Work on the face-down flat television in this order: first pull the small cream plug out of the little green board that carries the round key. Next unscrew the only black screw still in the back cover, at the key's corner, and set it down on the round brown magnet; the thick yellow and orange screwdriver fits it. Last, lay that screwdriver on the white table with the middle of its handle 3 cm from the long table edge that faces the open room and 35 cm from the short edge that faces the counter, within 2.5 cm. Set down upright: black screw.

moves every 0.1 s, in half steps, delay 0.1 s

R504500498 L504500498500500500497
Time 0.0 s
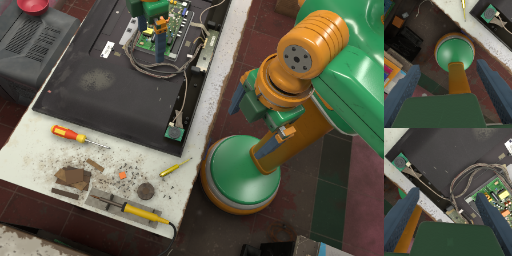C567 R492629350499600500454500589080e521577391 L537613292500600499454500589080e577563261

L500506502500502502500
L495516507499506506492
R502498500 L486534517498512514500
L475554525497518522490
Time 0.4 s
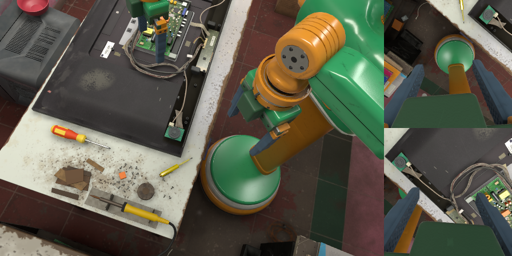C567 R492629350499600500454500589080e521577391 L535617294495600499457499590069e576564261

L464574534499524528500
L457588541498530534489
L452594547498534538500
L452592551500534538489
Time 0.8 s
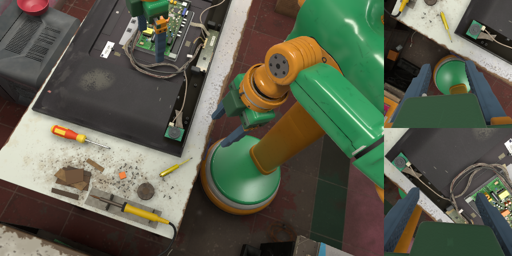C567 R492629350499600500454500589080e521577391 L525637303470595499480495598038e572570261

L454592551500534538500
L456592549500534538490
L456590551500536538500
L456590551500536538492
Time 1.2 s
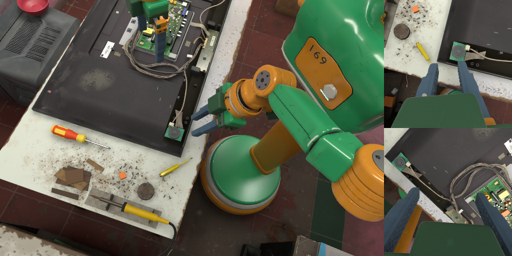C567 R492629350499600500454500589080e521577391 L514656314447585508506495600019e564582265

L458584550500532536500
L465572544500528534497
L474556535499522526500
L485536522500516518500
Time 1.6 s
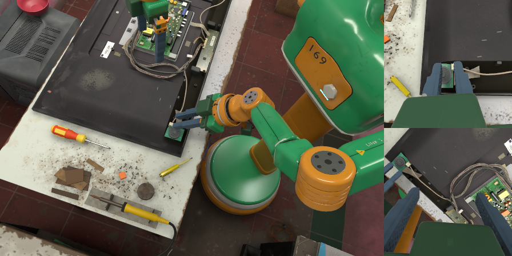C567 R491629350499600500454500589080e521577391 L508669322435574517523499597016e561598270

L493518511501510510500
hold
L500500498500500502500
L502500498
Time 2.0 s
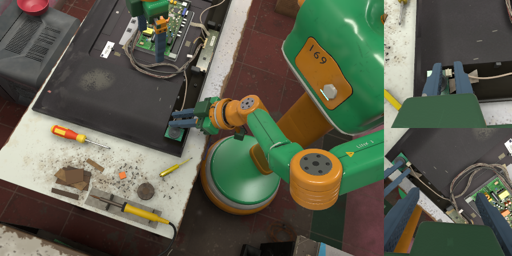C567 R492629350499600500454500589080e521577391 L506672323432571520528500596016e561602270

hold
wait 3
L504498498
hold
hold
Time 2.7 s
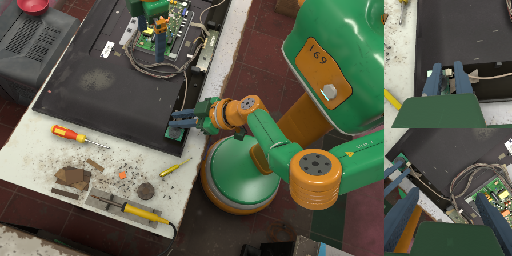C567 R492629350499600500454500589080e521577391 L507672323432571520528500596016e561602270

L502502498
L500506500
L496512502500500500497
L494520501500500500497
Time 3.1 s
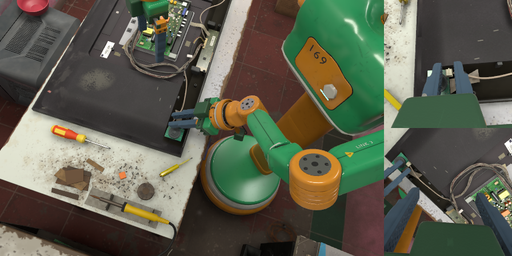C567 R492629350499600500454500589080e521577391 L506673323432571519527500596013e561603271

L494524501
L496522502
L500514500
L504508498
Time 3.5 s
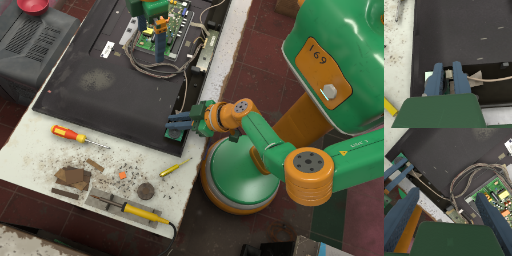C567 R491629350499600500454500589080e521577391 L504677324432571520528500596013e561606272

hold
hold
hold
L502498498500500500487
hold
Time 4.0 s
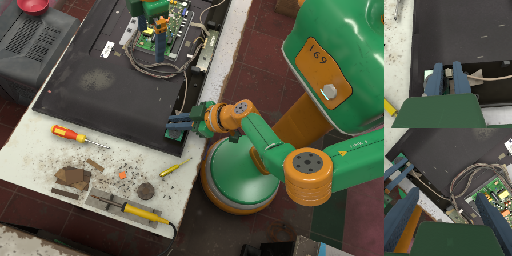C567 R492629350499600500454500589080e521577391 L505678324432571520528500596010e561606272

L502500498
hold
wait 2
L502490498
L500482500
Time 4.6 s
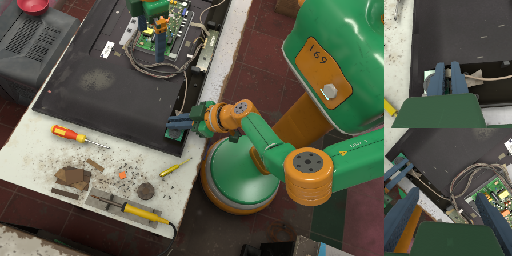C567 R491629350500600500454500589080e521577391 L504677324432571520528500596008e561606272

L491478505
L478484514
L467490520
L463498524
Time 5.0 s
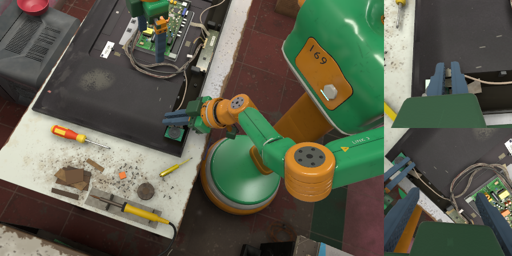C567 R492629350499600500454500589080e521577391 L500674326432571519527500596008e559603276

L474506517
R504500498 L489512507e503522508
hold
L502502496500500500510
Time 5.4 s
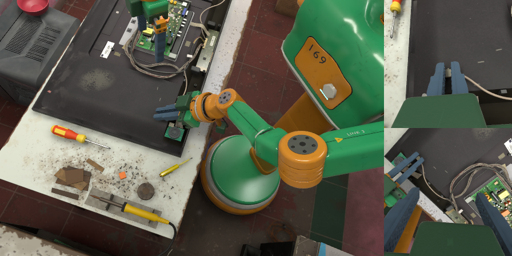C567 R492629350499600500454500589080e521577391 L496676328432571519528500596009e559606279

L504500498
hold
hold
hold
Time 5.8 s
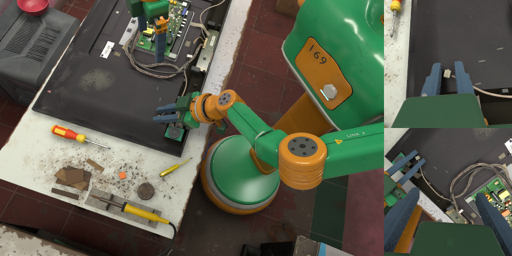C567 R492629350499600500454500589080e521577391 L496676328432571519528500596018e559606279

hold
L502488498
R502500500500500502500 L502476498502498500500
R492502501497494508500 L494464495516488498500
R480504502496488516500 L487458490533472496503
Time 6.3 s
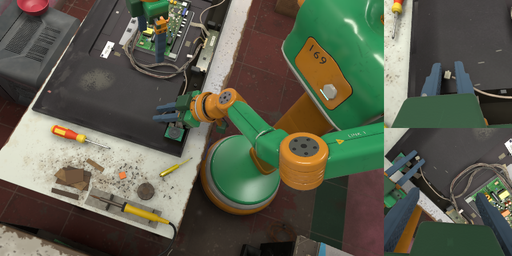C567 R491629350499600499454500589080e521578392 L496673328432571520526498596018e559604277

R458510501493476527500 L476458485553454490500
R434512500489464541494 L470464480570442488500
R417510501490452553500 L464468478578436487500
R412502498493442562495 L463468476578434487500
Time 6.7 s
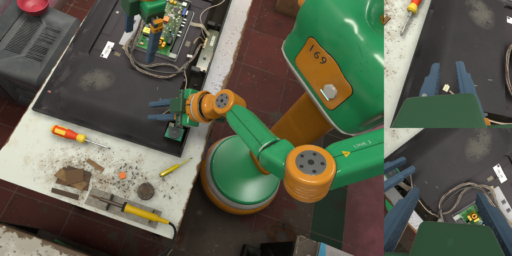C567 R480632351477597491438493578074e523581398 L490665324430567524491458590021e562608271

R420490493498438566500 L465468476578436485500
R431480486504434569496 L465466474580436485503
R448470478508434567500 L465462474580436485500
R463466474511436566497 L465462474580438483500
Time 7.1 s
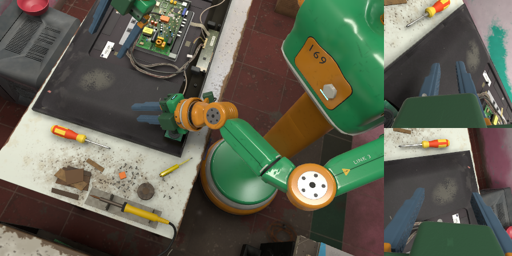C567 R464630349445579474420459544066e528587406 L483659319425561527452423541024e565615269

R480462467511436566500 L467462476580442483500
R494460463513436566496 L467460476582444483500
R513460457515438566500 L467456476584446484500
R530462453517438566497 L467454476584448484500
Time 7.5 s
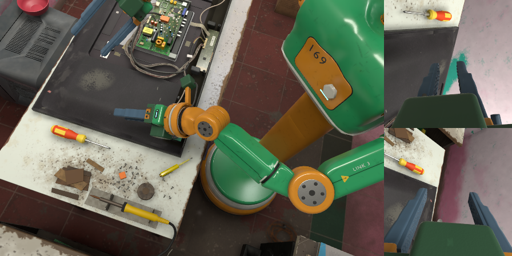C567 R460622342431553451437422504059e533592412 L475651314421555529438427470024e566619271

R544462451517438566500 L467454476584448484500
R554464450515440564496 L467454476582450483500
R555474458510452553500 L474464481564460487500
R550482468507464541500 L483476486543474493500
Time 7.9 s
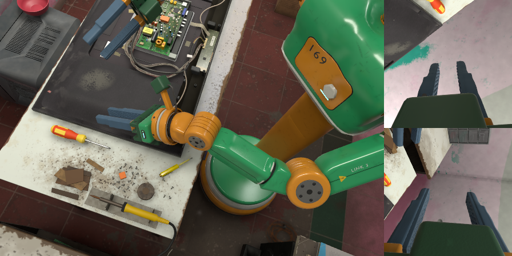C567 R470614332439528426487404474052e538594416 L467642309417547529455473415024e565620275

R550486471506468535500 L489482491533480496500
R547488473505470531500 L491482493529482497500
R533492480502480520500 L497488494518488498500
L500494496
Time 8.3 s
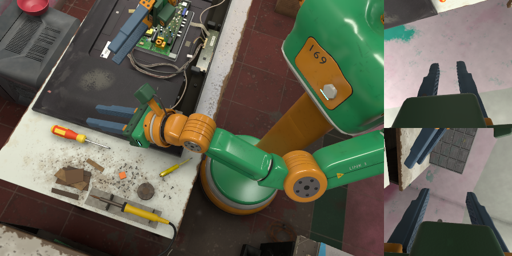C567 R478612327449519416513405471052e540595417 L465639307415544528465492407024e565620276

hold
hold
hold
hold
hold
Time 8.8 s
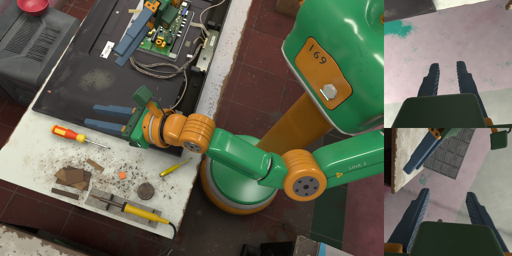C567 R478612327449519416513405471052e539595417 L465639307415544528465492406024e565620276

hold
hold
R504500498498500500500
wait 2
R502498500
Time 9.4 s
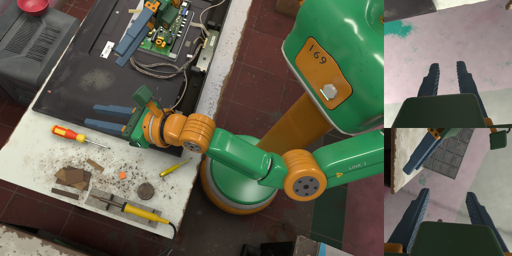C567 R479612327449518416513405472052e540595417 L465639307415544528465492406024e565620276

hold
hold
R504500498500500500500
R504500500
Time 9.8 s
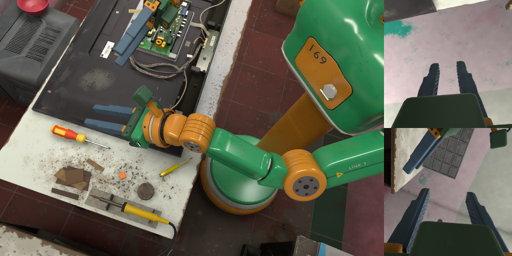C567 R478612327449518416513405472052e540595417 L465639307415544528465492406024e565620276

R502500500500502500500
R502500500e498500498
R504498498500500502497e498500500
R536492486503484523500e506500505 L500494498506496499500
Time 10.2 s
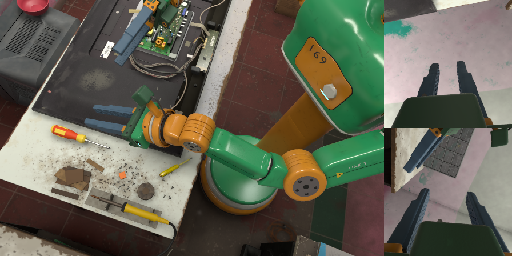C567 R479612327449517416515405472049e540595418 L465639307415544528466493406024e565620276

R580484469506462549497e509500507 L498490496515492496500
R609482462505446561500e511500507 L500492496512492497500
R644490454508430571497e509502505 L502496496506496499500
R674506458511424580500e484404480 Le498498502
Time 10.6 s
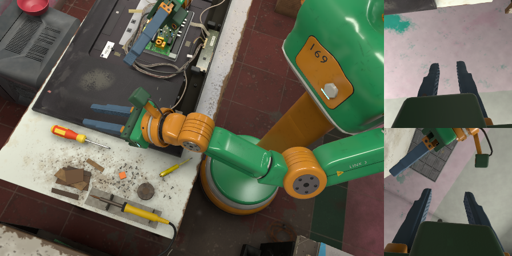C567 R499608321474505403559422481043e542596419 L464637307414544528469500405024e564619277

R652508475506438569500
R640500476498442568500
R665498465495432578497 L502500500
R668496457493430576500
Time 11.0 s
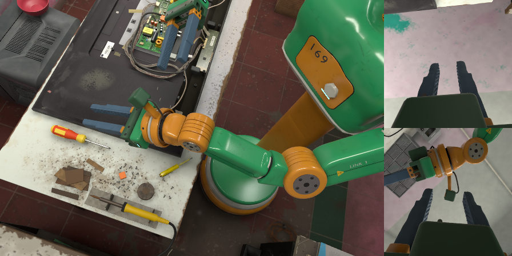C567 R506610324483504401572433485040e545589420 L464637307414544527469500405024e564619277

R656496460490436565500
R620494470489450547500
R570494486
hold
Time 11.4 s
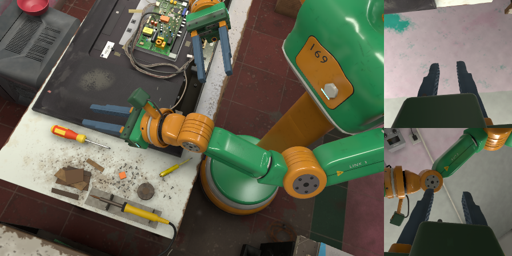C567 R526609318513500401589456512040e539584416 L464637307414544527470500405024e564619277

hold
hold
hold
hold
R506498499
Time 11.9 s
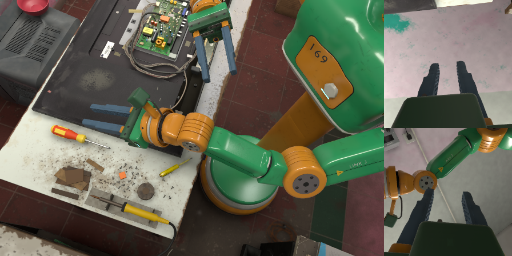C567 R526609318513500401589456512040e539584416 L464637307414544527469500405024e564619277

R506498499
hold
hold
R504502500e500498498 L504500498e498504498
R504510498e500506498 L504508498e498510498
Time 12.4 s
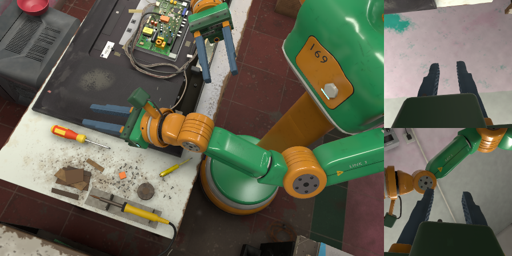C567 R527609318513500401589456512040e540583416 L464638307414544527470500405024e564619277

R504520498e500520500 L504520498e498522500
R504532498500500500500e500536500 L502532498e500532502
R504546500e500548500 L502546500e500542502
R504556500e498558502 L504554500e500548502
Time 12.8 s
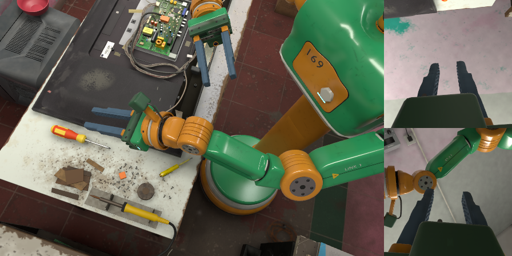C567 R527616318513500401589456512040e539590416 L464644307414544527469500405024e564626277

R502554500e498556502 L504552498e502548502
R502548498e498550500 L504548498e500546502
R504546498e500546500 L504546500e500544502
R504544500e500544500 L504544500e500544502
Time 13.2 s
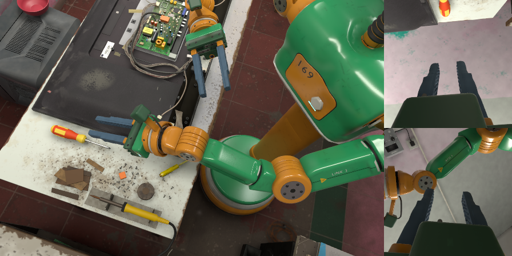C567 R527626318513500401589456512040e539601416 L464654307414544527469500405024e564636277

R504542500e500544500 L504542498e500542502
R502540500e500540500 L504540498e498540502
R504542500e500544500 L502542498e498540502
R504542500e500542500 L502542500e498542502
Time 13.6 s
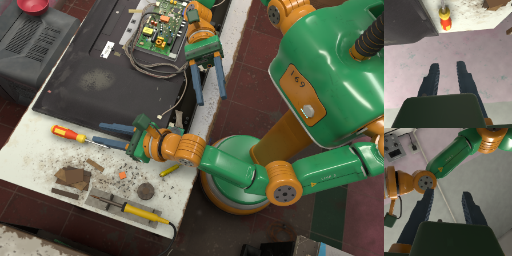C567 R527636318513500401589456512040e539610416 L464664307414544527469500405024e564645277

R504544498e500546500 L504542500e500544500
R502546498e498548500 L504544500e500546500
R502544500e500546500 L504544498e500544500
R504538500e502538500 L502538498e498542500
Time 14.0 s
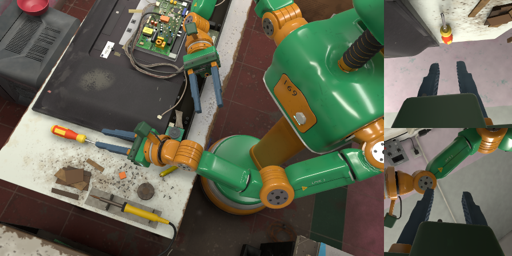C567 R527645318513500401589456512040e539619416 L464674307414544527469500405024e564654277

R504526500e502526498 L502526498e498532500
R504512498
L504500500
R504500500
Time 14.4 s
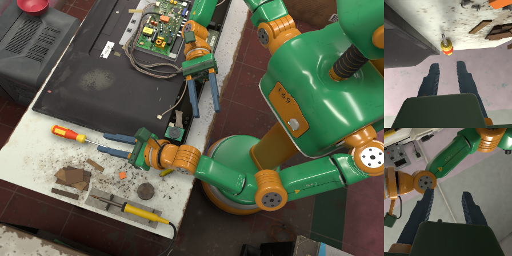C567 R527649318513500401589456512040e540623416 L464677307414544527470500405024e564659277

hold
hold
L500510500
L498522502
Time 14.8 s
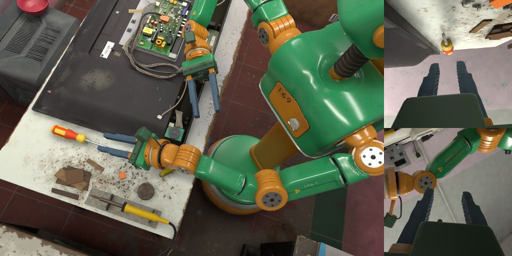C567 R527649318513500401589456512040e540623416 L464677307414544527469500405024e564659277

L494538503500498500500
L493548505
L496544504
L500530500500498502500
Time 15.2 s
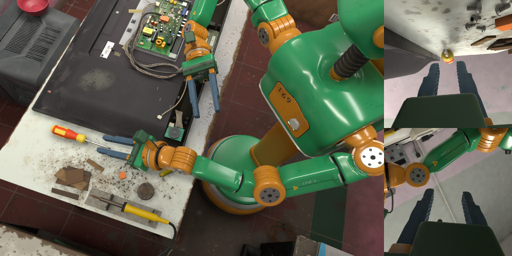C567 R527649318513500401589456512040e540623416 L462685308414544527470500405024e563659281

L504516498
hold
hold
hold
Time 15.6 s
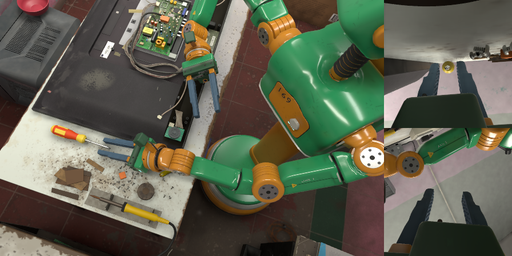C567 R527649318513500401589456512040e540623416 L462688308414543526471500404024e564660282

L502498500500500500476
hold
L504498498
hold
hold
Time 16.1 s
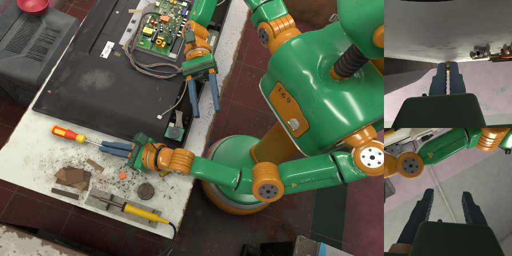C567 R527649318513500401589456512040e540623416 L462688308414543526471500404004e564660282

hold
R504496500 L504496500
R504488500e500490500 L504486500e498486502
R504476498e500478500 L504474500e498472502
R504462498e498464500 L504460498e498458502
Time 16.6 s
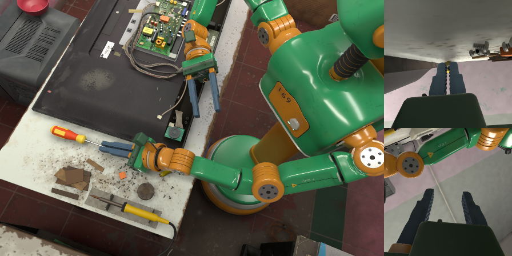C567 R527647318513500401589456512040e540620416 L462687308414543526471500404004e564657282

R504452500e500454500 L504450498e498454500
R504442500e504444498 L504440500e498452498
R504448500e502450498 L504448500e498456500
R504454500e500458500 L504454498e500456502
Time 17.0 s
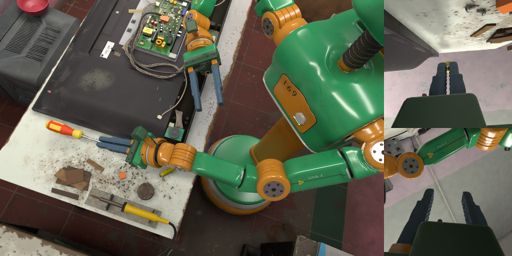C567 R527637318513500401589456512040e540609416 L462676308414543526471500404004e563648281

R502458500e498462500 L504458498e500456502
R502456500e498458500 L504454500e500454502
R504456498e498458500 L504454500e500454502
R504456498e500458500 L504454500e500454502
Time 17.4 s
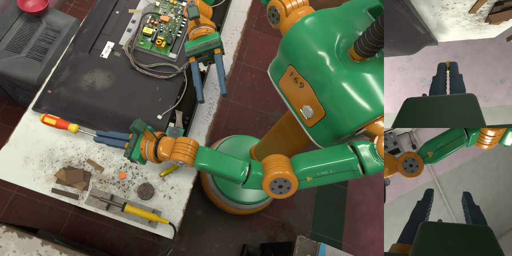C567 R526628318513500401589456512040e540600416 L462667308414543526471500404004e564639281

R504458500e500460500 L504456498e500456502
R504456500e500458500 L504454498e500456502
R504456500e500458500 L504454500e500454502
R504456498e500460500 L504456500e498456502
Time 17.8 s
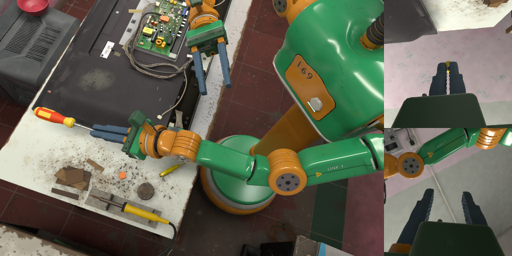C567 R527619318513500401589456512040e540591416 L462658308414543526471500404004e564630281

R504458498e500460500 L504458498e500458502
R504462500e498464500 L506462499e500458502
R504472500e496472502 L506470499e500460504
R504484500 L504482500
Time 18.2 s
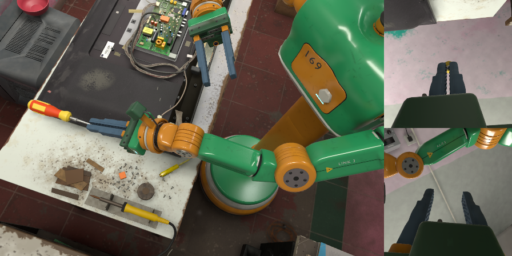C567 R527610318513500401589456512040e540584416 L462650308414543526471500404004e564621281

L504494500
hold
hold
R504498498
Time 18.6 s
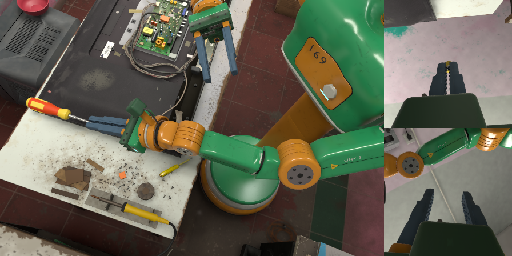C567 R527609318513500401589456512040e540583416 L462649308414543526471500404004e564621282

hold
R504500500 L508494499496504500500
R504504500 L514492498490508499500
R504510500 L525486493476518497500
R504514500 L540478488462530496500
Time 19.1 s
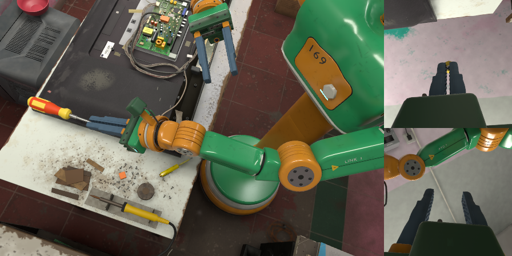C567 R527610318513500401589456512040e539584416 L463648307415546527467495406004e564620278

R502522502 L552470484448540494500
R502528504 L563466479436548493500
R501536506 L567464478431554490500
R501542506502502502500 L567464476429556490500
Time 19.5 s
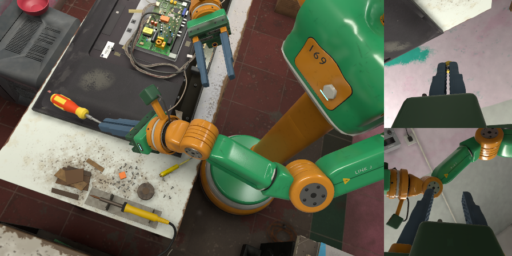C567 R526615319513499401589456512040e539590417 L473642303427562529441464428004e565612267

R503548506 L567464478431558490500
R503552506502500502500 L569466480435562490500
R501554508 L568468484439566489500
R501554508 L568472490443570487500
